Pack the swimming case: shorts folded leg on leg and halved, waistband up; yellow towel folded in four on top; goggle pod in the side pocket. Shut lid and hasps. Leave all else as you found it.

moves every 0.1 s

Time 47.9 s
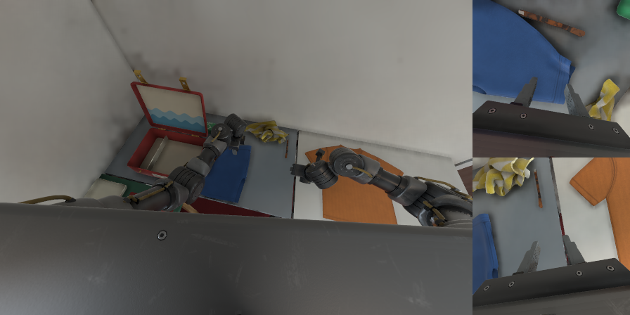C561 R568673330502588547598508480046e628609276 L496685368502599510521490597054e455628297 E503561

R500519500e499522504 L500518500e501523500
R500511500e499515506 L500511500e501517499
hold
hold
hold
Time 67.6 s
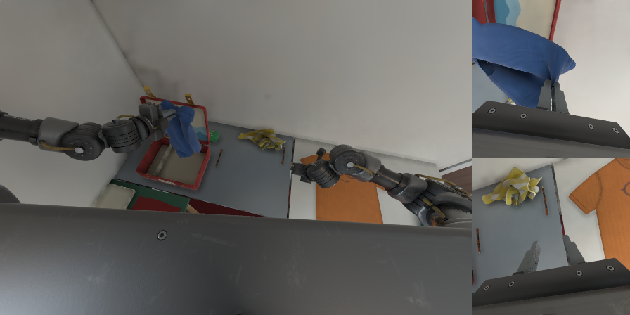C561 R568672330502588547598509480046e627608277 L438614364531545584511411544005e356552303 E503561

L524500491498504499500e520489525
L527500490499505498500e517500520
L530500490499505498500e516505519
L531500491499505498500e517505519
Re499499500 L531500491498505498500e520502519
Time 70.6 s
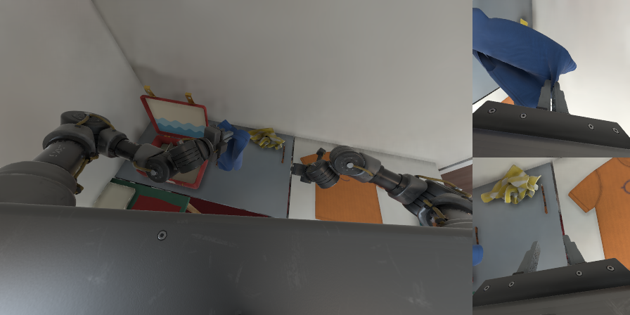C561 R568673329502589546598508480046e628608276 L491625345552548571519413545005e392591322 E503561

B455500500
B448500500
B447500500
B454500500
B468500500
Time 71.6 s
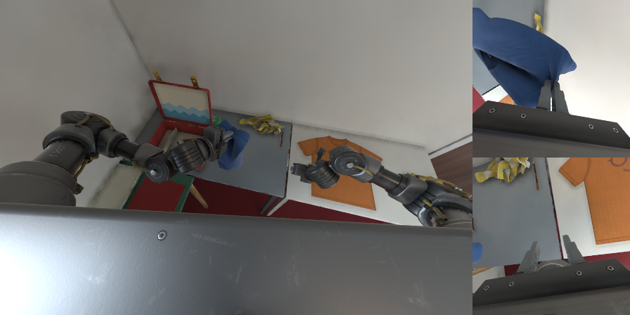C561 R568672330502588547598509480046e628608276 L491624346552547571519412544005e392592321 E503561

hold
hold
hold
hold
hold
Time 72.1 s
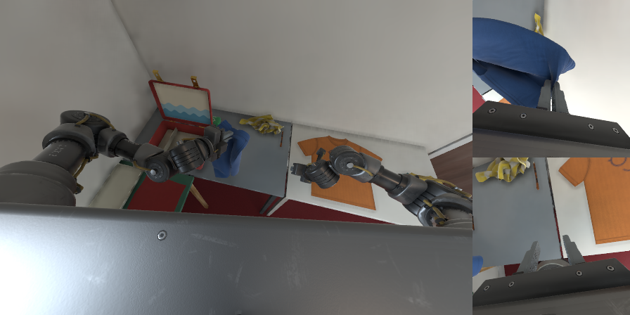C561 R568672330502588547598509480046e628608276 L491624346552547571519412544005e392591322 E503561

hold
R500503499e500503500 L500502499e500503500
R500510499e500510500 L500510499e500511500
R500520500e500519499 L500519501e500520499
R500526501e501524497 L500526501e499527498
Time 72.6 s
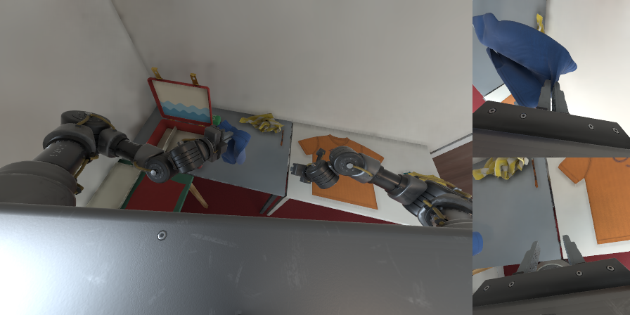C561 R568673330502588547598509480046e628607276 L492625346552547571519412544005e392590323 E503561

R500528501e501526495 L500527501e499528497
R500525500e501524496 L500525500e499526498
R500520498e500522501 L500520499e500521500
R500511499e500515506 L500511499e500513503
L500503500e500505503
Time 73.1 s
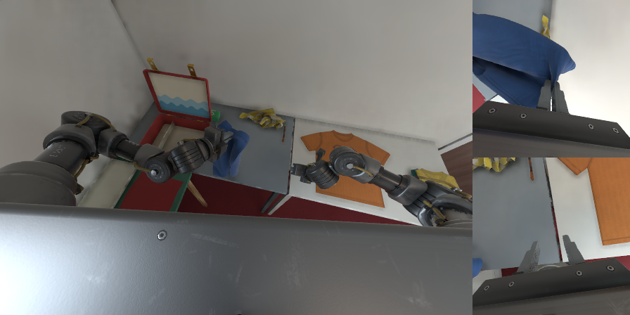C561 R568672330502588547598509480046e628608276 L492624346553547571519412544005e392591322 E503561

Le500500501
hold
hold
hold
hold
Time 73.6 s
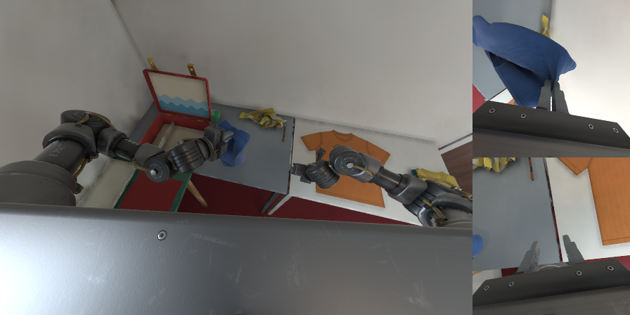C561 R568672330502588547598509480046e628608277 L492624346552547571519412544005e392591323 E503561

hold
hold
hold
hold
hold
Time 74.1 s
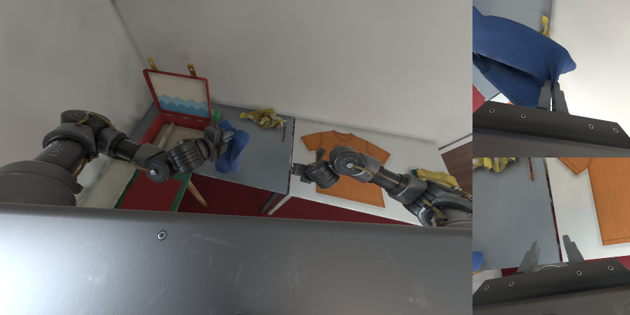C561 R568672330502588547598509480046e628608277 L492624346552547571519412544005e392591323 E503561

hold
hold
hold
hold
hold
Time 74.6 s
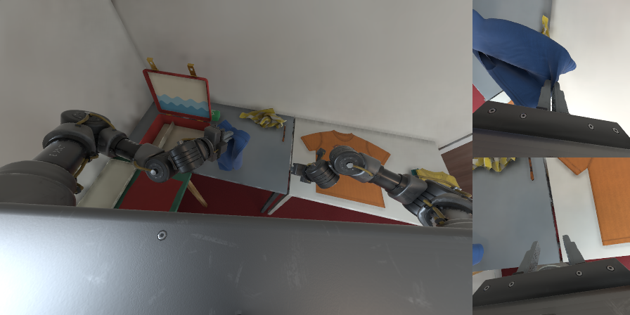C561 R568672330502588547598509480046e628608277 L492624346552547571519412544005e392591323 E503561

hold
hold
hold
hold
hold
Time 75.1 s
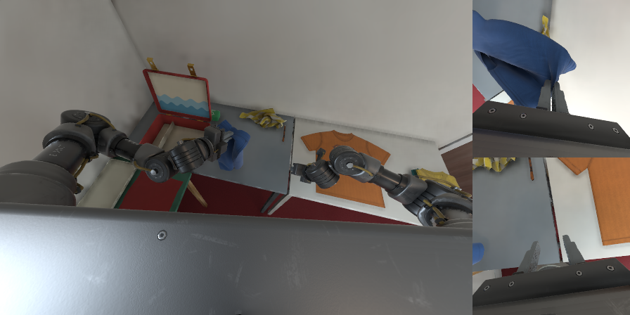C561 R568672330502588547598509480046e628608277 L492624346552547571519412544005e392591323 E503561

hold
hold
hold
hold
hold
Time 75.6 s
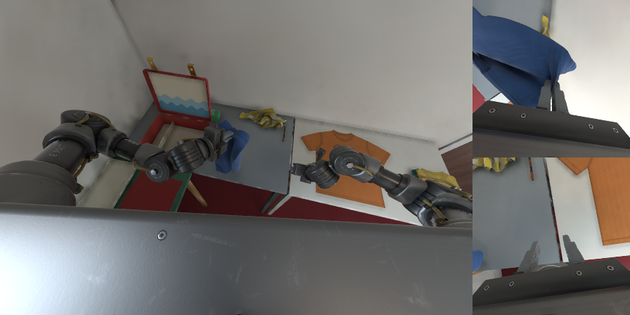C561 R568672330502588547598509480046e628608277 L492624346552547571519412544005e392591323 E503561

hold
hold
hold
hold
hold
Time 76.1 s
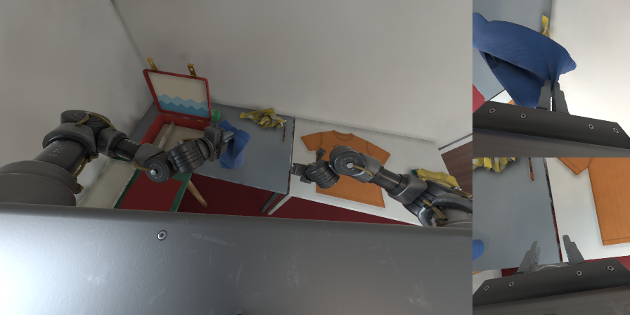C561 R568672330502588547598509480046e628608277 L492624346552547571519412544005e392591323 E503561

hold
hold
hold
hold
hold
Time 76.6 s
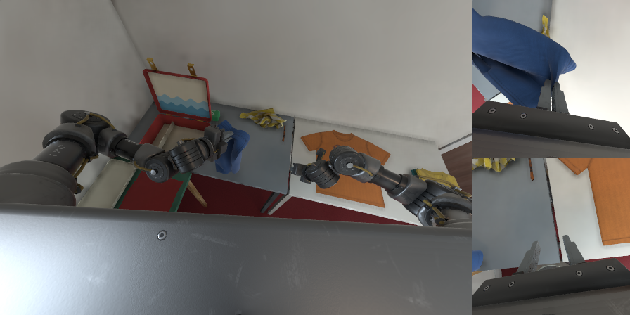C561 R568672330502588547598509480046e628608277 L492624346552547571519412544005e392591323 E503561

hold
hold
hold
hold
hold
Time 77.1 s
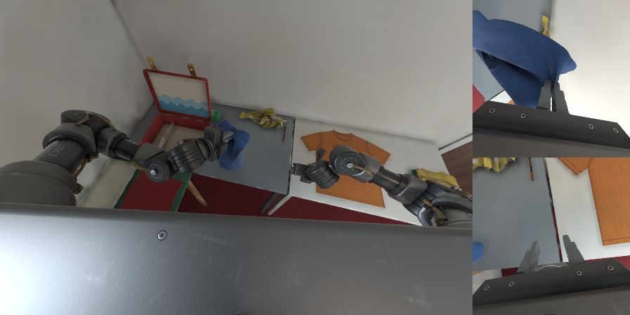C561 R568672330502588547598509480046e628608277 L492624346552547571519412544005e392591323 E503561

hold
hold
hold
L500503501499499500500
L501507503498499501500
